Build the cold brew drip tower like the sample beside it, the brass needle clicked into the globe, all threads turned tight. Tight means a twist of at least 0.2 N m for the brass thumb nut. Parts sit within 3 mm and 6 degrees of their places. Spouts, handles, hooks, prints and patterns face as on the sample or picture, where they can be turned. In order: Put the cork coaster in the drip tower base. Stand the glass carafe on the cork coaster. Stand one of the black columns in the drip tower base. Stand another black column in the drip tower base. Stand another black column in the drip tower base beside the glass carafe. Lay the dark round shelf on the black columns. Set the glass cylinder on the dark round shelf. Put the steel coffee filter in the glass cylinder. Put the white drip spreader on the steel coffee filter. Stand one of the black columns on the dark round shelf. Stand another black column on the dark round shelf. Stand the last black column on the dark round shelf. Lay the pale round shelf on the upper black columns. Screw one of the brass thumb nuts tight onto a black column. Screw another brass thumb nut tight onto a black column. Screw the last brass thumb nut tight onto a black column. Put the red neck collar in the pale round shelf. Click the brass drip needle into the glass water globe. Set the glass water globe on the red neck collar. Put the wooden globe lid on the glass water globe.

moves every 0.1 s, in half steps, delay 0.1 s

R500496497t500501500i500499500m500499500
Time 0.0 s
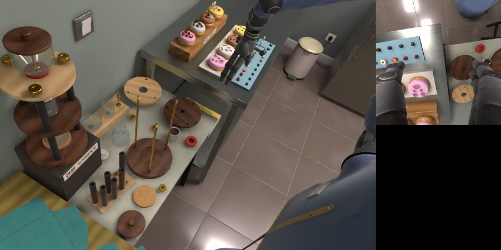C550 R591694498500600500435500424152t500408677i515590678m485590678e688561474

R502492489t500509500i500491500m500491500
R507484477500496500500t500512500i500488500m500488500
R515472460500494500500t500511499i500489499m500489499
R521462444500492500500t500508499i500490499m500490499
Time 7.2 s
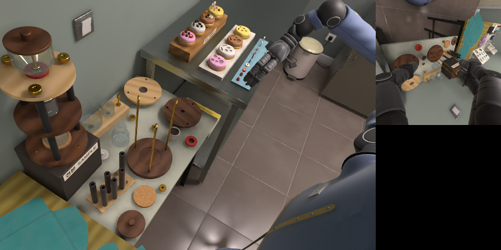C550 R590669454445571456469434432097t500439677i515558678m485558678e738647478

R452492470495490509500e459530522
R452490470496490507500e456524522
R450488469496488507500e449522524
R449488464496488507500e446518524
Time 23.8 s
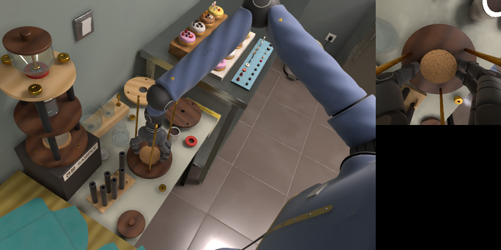C550 R506754418501600502599500489087t500445677i515553678m485554678e579604466

Rt500494500i500506500m500505500
hold
Rt500497500
hold
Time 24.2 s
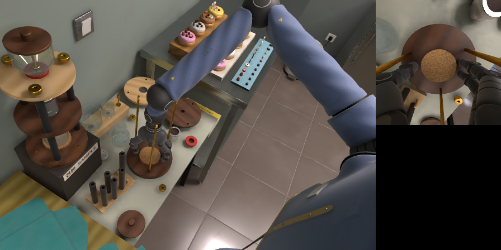C550 R506754418501600502599500489097t500439677i515559678m485559678e579604466

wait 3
R500480497
R500458497
R500436497
R501420499
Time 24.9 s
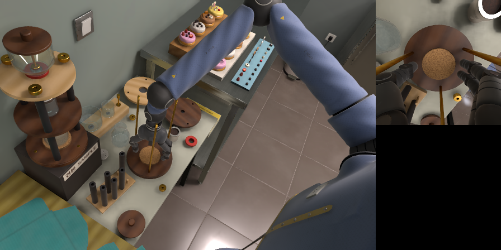C550 R506750418501600502599500489097t500439677i515559678m485559678e581602466

R501410499
R500406497e522440490
R500404497501500499500
R500404497
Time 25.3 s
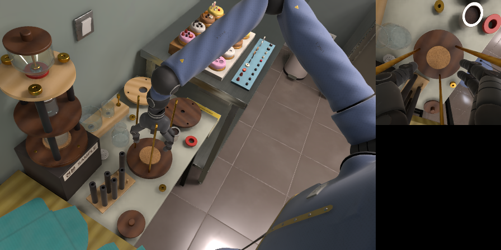C550 R506731418500600502599500489097t500439677i515559678m485559678e586589465

R500406497
R500406497e526446489
R498404496e526444486
R500404497e526448486
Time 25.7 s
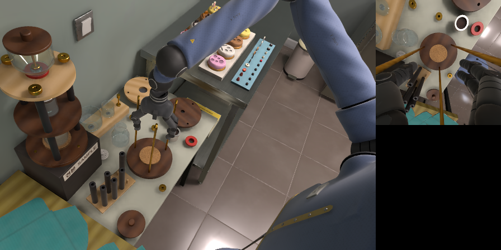C550 R506710418500600502599500489097t500439677i515559678m485559678e593576463

R499404499e526452486
R499406499e528454484
R501406499e526454483
R501406496e525454482
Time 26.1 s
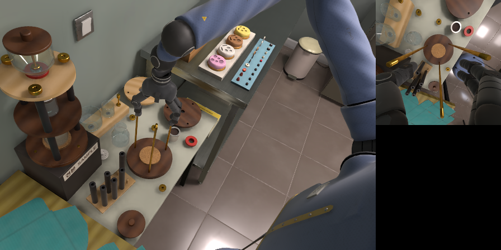C550 R506689418500600502599500489097t500439677i515559678m485559678e600564459

R498404496e523454478
R494408500e519458476
R477424520500496500500e506470476
R458450540500494500500
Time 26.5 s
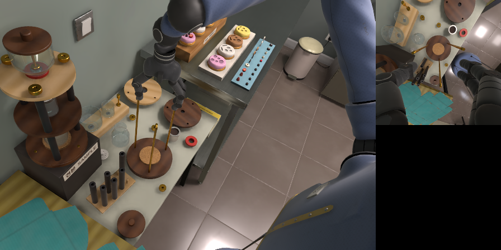C550 R506666419500600502599500490097t500439677i515559678m485559678e606551453

R443492554500492500500
R436532558501492499500
R436556556501490499500
R442566550501490501500e445544499
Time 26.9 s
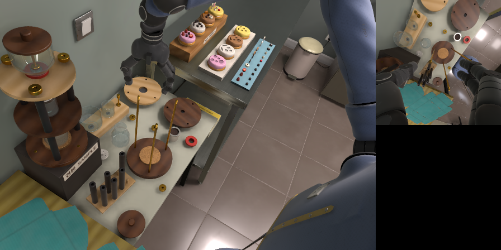C550 R495665430501600502600499495097t500439677i515559678m485559678e599553451

R450574541501490501500
R453582531501486501500
R457592518500482503500
R465596509500482503500
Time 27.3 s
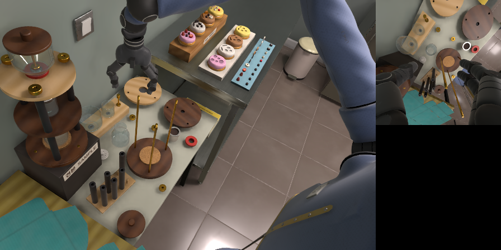C550 R482682440502600501600498504097t500439677i515559678m485559678e587564450

R471600496501480501500
R478600488501480501500e453558498
R483602480501478501500e457556497
R486600477500478503500e462574509
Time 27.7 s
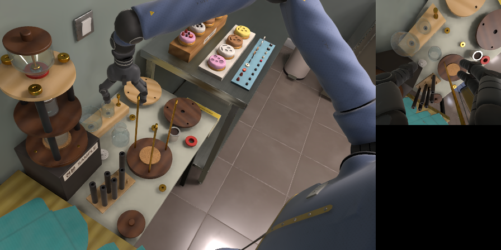C550 R475706441502600501598498521097t500439677i515559678m485559678e575579450

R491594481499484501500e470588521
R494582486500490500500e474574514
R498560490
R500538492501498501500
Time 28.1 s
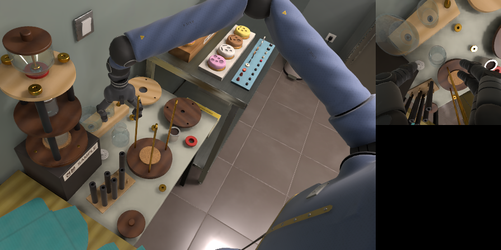C550 R473726438502600501595498532097t500439677i515559678m485559678e570593453

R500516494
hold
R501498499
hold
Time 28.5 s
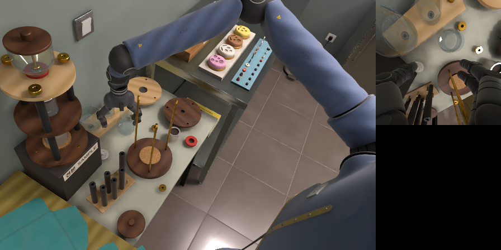C550 R473730437501600501595498532097t500439677i515559678m485559678e569594453

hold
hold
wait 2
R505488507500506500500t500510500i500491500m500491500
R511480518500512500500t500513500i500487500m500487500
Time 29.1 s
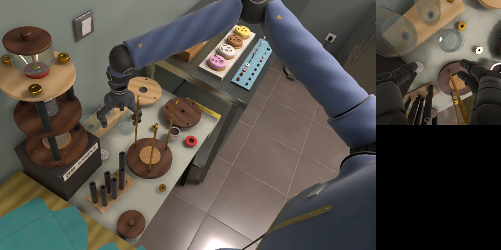C550 R473730438501600501595498532097t500439677i515559678m485558678e570594454

R516484528500520500500t500512500i500488500m500487500
R516492536500526500500t500510500i500488500m500488500
R514494545500530500500t500501500i500498500m500499500
R510494549500532500500t500504499i500496500m500496500
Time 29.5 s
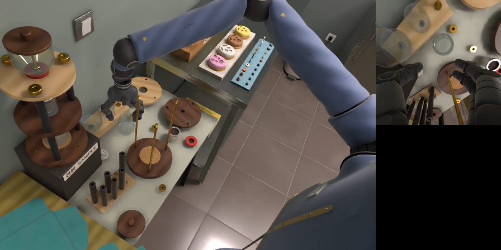C550 R476727445501600501599499515067t500454677i515544678m485543678e575595459

R504492547500526500500t500501500i500500501m500500501
R499494534500516500500t500504500i500497500m500497500
R498508517i500497500m500497500
R499520504m500498500
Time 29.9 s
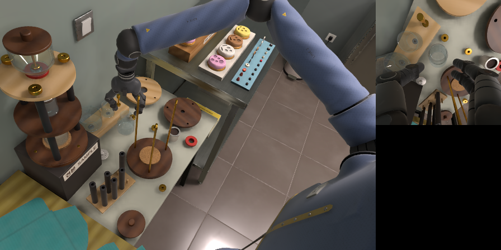C550 R476727454501600500600499499063t500457677i515542678m485542678e577597461

R500516497t500505499i500495499m500495499
Rt500502500i500499500m500499500
hold
hold
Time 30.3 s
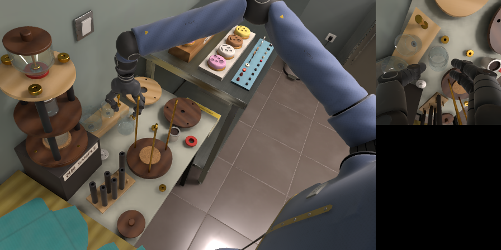C550 R476730455501600500600499499056t500460676i515539678m485538678e576599461

R500510497500502500500t500499500
R500522497
R500532497503500500500
R500532497
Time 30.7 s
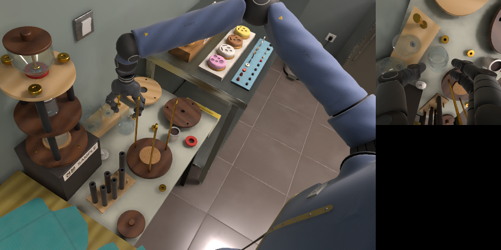C550 R476734455501600500600499498058t500459676i515540678m485539678e575602462

R501528496e487522496
R500520497e491518498
R500510497e491516498
Re496510499
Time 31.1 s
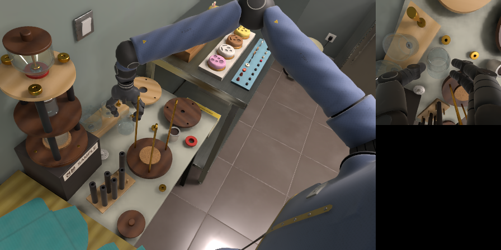C550 R476740455501600501600499498058t500459676i515540678m485539678e574605461

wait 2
Rt500504500i500496500m500496500
Rt500505500i500495500m500495500
Ri500495500m500495500
Rt500505500i500495500m500495500
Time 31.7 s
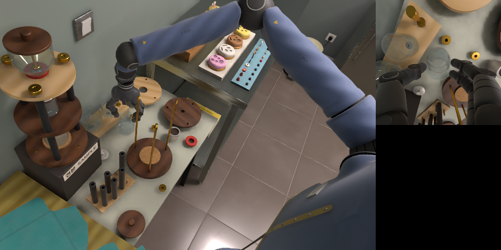C550 R476740455501600501600499498053t500462676i515537678m485537678e574605461

Rt500505500i500495500m500495500
Rt500505500i500495500m500495500
Rt500499500i500495500m500501500
Rt500505499i500497499m500496499
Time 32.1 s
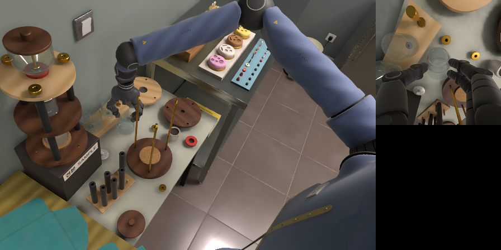C550 R476740455501600501600499498044t500465677i515532678m485533678e574605461

Rt500511497i500493498m500492498
Rt500517495i500490497m500488497
hold
Ri500489497m500488497
hold
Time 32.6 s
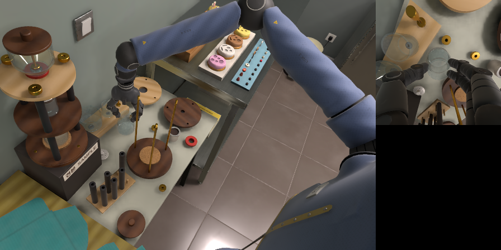C550 R476740455501600501600499498042t500467676i515531678m485532678e574605461

hold
R500478497
R503456497
R508432497
R515416498
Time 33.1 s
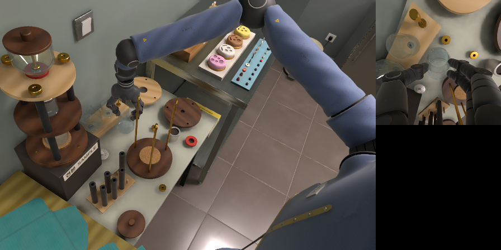C550 R476736455501600501600499498042t500467676i515531678m485532678e575602461

R523404499e528444501
R530398500e534438501
R531396498e535440500
R531396496499502499500e535444500
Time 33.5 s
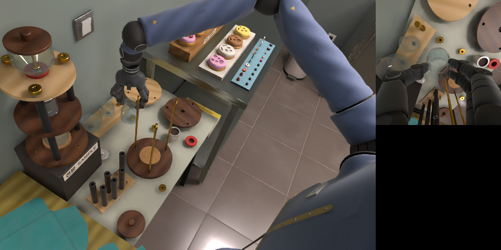C550 R481716455501600501600499498042t500467676i515531678m485532678e583589463

R531398493e535446497
R532398488e535446494
R535400483e535446491
R534400477501502499500e535446488
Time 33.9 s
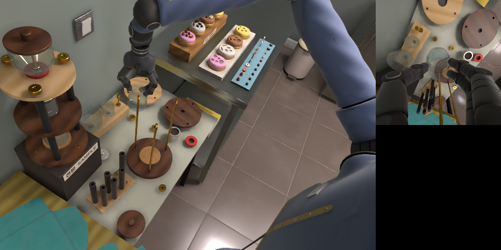C550 R488694454500600501600500497042t500467676i515531678m485532678e593575463

R534402471501504499500e535450488
R535404464e533452487
R536408454499504499500e533452484
R538416446e534440471
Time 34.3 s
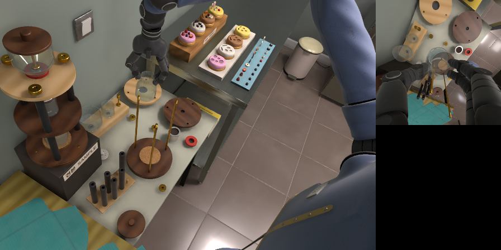C550 R496673448500600502600500496042t500467676i515531678m485532678e603562460

R539424436501504499500e532432462
R536436425501506499500e525448469
R530474416500506500500e509480487
R520514415500504500500
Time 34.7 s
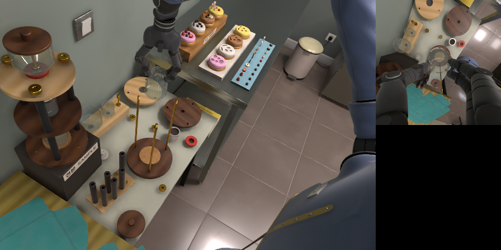C550 R506656432500600502600500491042t500467676i515531678m485532678e612547453

R506554430
R497582449499502499500
R496592469
R496588483e466548520
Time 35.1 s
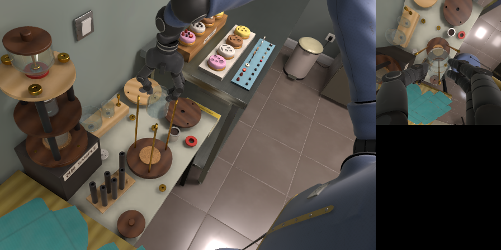C550 R507667420500600503599500489042t500467676i515531678m485532678e607552455

R501584490e470558527
R503580494e473566533
R500582497e473562527
R500582497e471556520
